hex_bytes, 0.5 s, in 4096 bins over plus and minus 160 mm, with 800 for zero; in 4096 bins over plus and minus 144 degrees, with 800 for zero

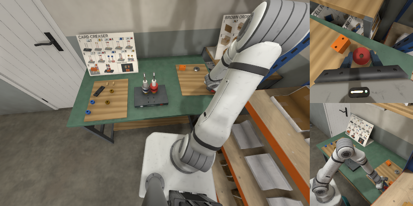R 445 605 511, 52 77 38, 59 -1 -81, 52. Base. Camera 646, 0 85 53, 100 0 0

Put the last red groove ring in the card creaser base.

7955EA32285180379E9D5800800800
